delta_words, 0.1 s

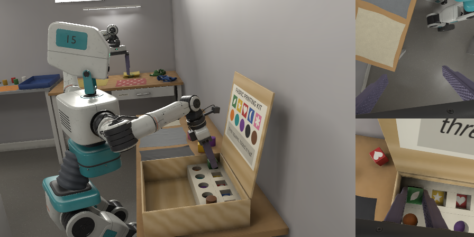R 106 559 1068, 31 95 5, 14 0 -99, 33. L -380 334 1820, 0 100 -1, -82 -1 -57, 128. Base. Camera 642, -2 33 94, 100 5 0

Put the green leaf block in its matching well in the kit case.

R right 0 tipaway 0 open 15 B500500500
